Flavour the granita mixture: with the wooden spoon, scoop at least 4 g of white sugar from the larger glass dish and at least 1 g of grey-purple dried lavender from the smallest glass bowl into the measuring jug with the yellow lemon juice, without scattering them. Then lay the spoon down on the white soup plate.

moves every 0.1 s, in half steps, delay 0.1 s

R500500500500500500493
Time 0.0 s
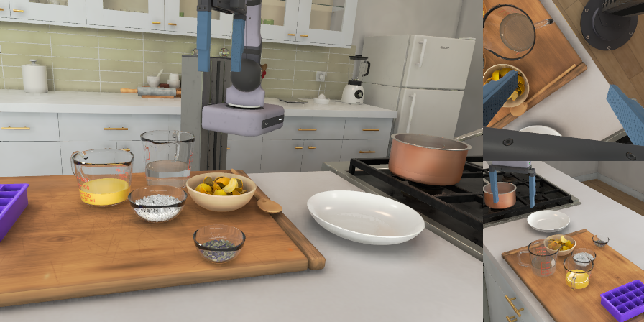C516 R488507467500600500548500588128e502441541

R504508497497502496500
R509520492492506491487
R512534488485512486500
R515546483480516481487
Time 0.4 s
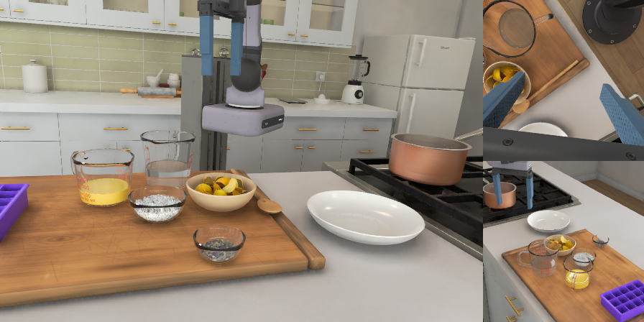C516 R490510466504600496551501586108e502440542

R515554483478518480500
R517556481478518480487
R519556480476518478500
R519556480476518478486
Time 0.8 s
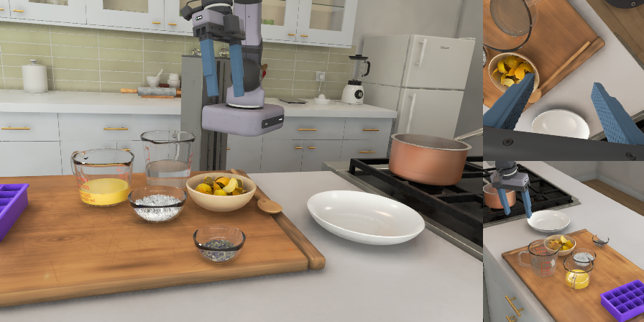C516 R493522461518596479562506578082e502439547

R521554482476520480500
R523554480476520480485
R523552480476522480500
R520550478478524481483
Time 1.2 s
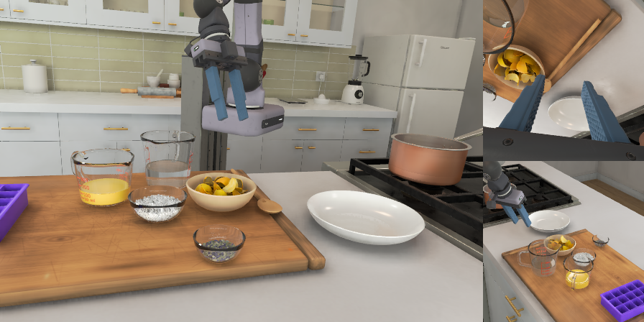C516 R498534457528587459574508567053e502439550

R519548480481524483500
R519548482485522484500
R520546484487524484500
R520544486489524486500
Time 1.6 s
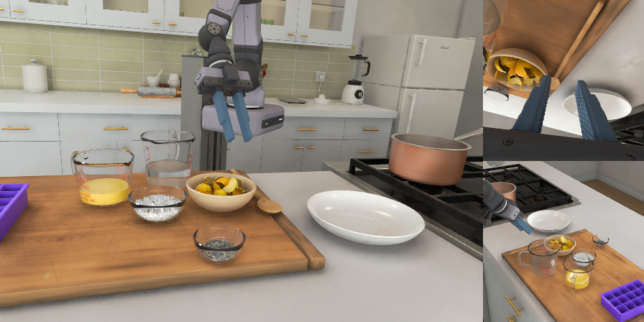C516 R502545453530577443586505551036e501439547

R516542489492522489500
R514536489492522491497
R510530490493520493497
R505518493495514497500
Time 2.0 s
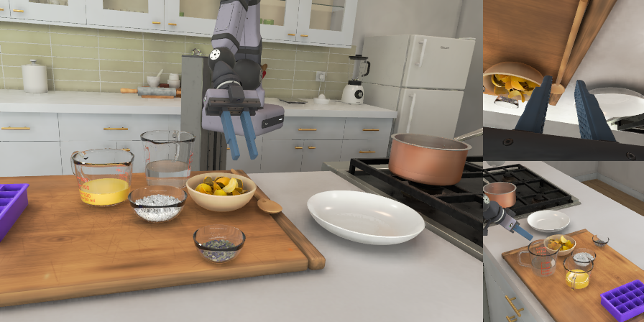C516 R506553450525571434593501536033e500441540

R499506496
hold
R500500500
hold
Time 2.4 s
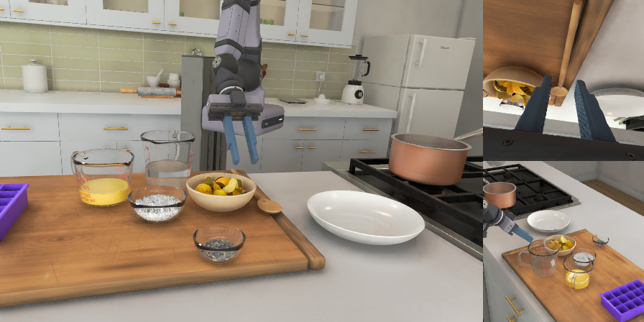C516 R506555449523569432595500532033e500442538

hold
hold
R498518502
R497538505
R497540505
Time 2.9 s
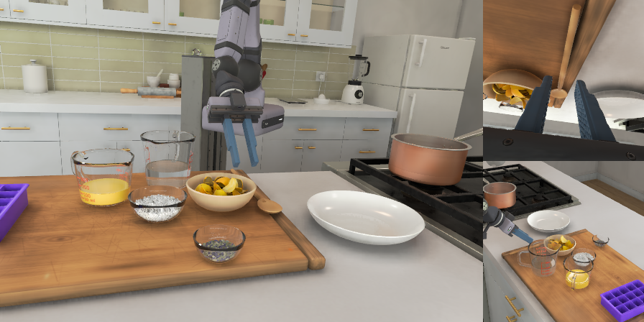C516 R506558450523569432595500532033e499442536

R496532503
R498526502
R500522502
R500518500
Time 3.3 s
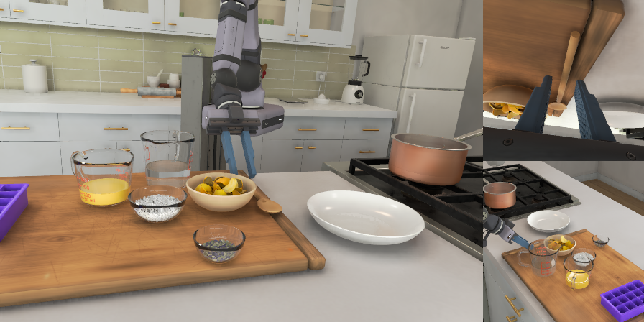C516 R505564450523569432595501532033e497445529

R500514500
R500508500
hold
R502506500502500500500
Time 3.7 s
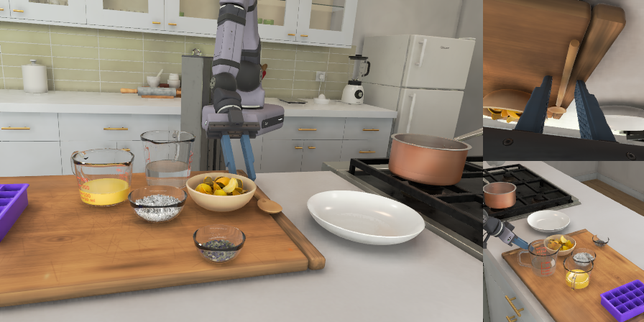C516 R505566450523569431595501532033e496447526

hold
R500506502
R500506502502500500487
R500504502
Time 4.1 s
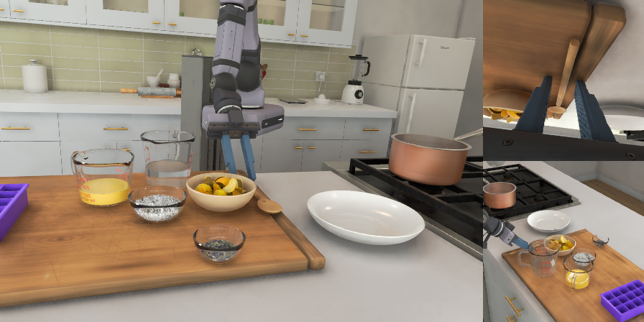C516 R505566450523569431595500532031e496447526

R500500502502500500480
hold
hold
hold
R500496500
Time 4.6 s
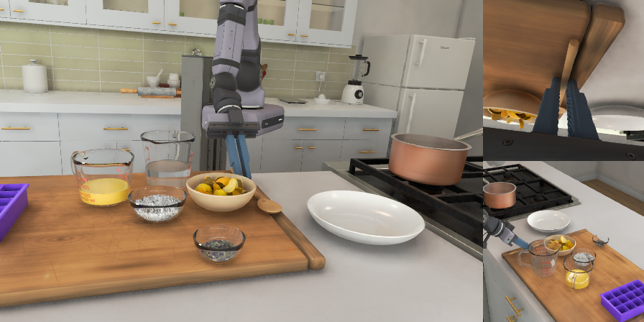C516 R505566450523569431595500532010e496447527

R500476500
R502452498
R504436499505502493500
R504428499508504486500
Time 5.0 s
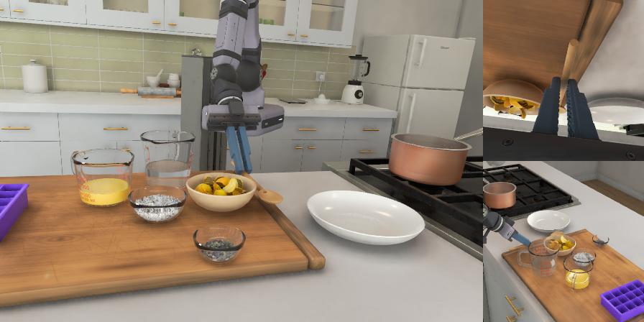C516 R506559450523570432595499532010e498444532

R497428496509508484500
R484438491514512485500
R475446486516514489500
R471450483517514491500
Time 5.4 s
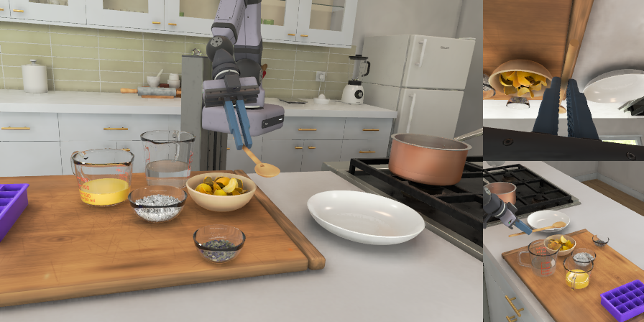C516 R504545449526573437596487524010e501440545

R468454479519516491500
R466456478523518490500
R468462477527518493500
R470466479530520495500
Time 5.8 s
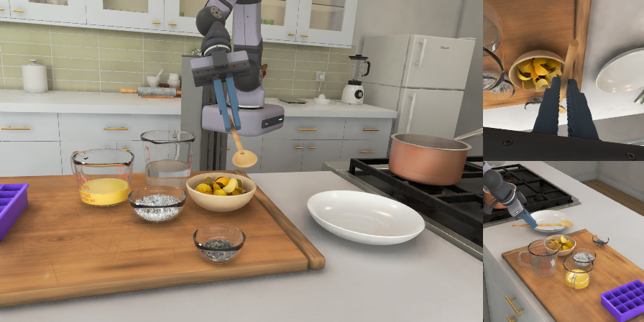C516 R497535445524580446597477510010e501439546

R472468481530520497500
R475472482528520499500
R479474483529522501500
R481474483529522503500
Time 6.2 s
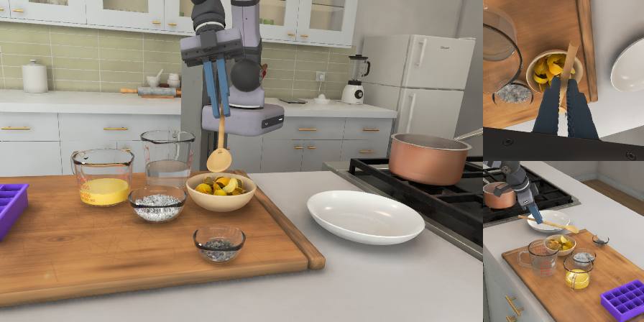C516 R491528441519591462597476490010e499441539

R485474482529522503500
R487474482529522503500
R491476481527522505500
R495480481528522507500
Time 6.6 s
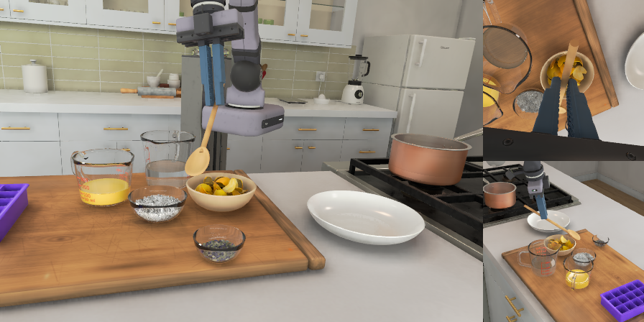C516 R487522437511597481594483470010e497446527

R497488480527522505500
R497496482525522506500
R496504487521518506500
R496508491515514503500
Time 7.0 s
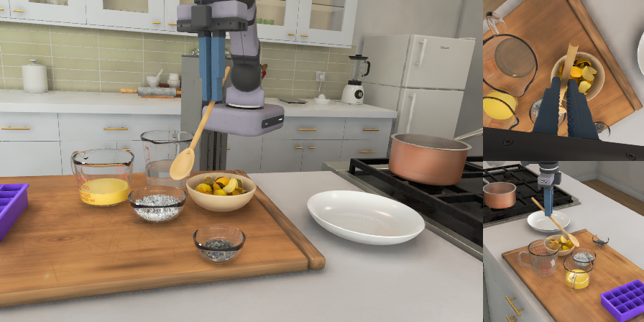C516 R486520434504600500588496452010e496458510

R497506494509508503500
R500502498
R502500500500500500500
R500500500
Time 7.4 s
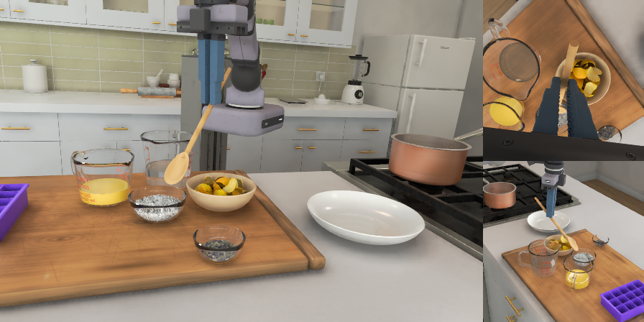C516 R486521433503600505585501448010e496467502

hold
hold
R496516499
R491532495
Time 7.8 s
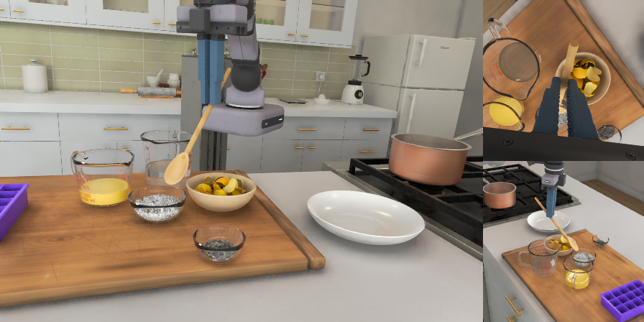C516 R486521433503600505585500448010e496467502

R488540490
R489538486
R491534485
R491530485498500500500
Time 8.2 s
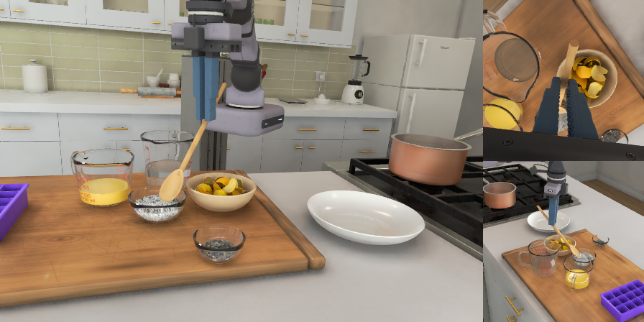C516 R483529430503600505585500448010e495468501

R495528493493500505500
R500526502485502509500
R503526506478500514500
R503532504475500517500
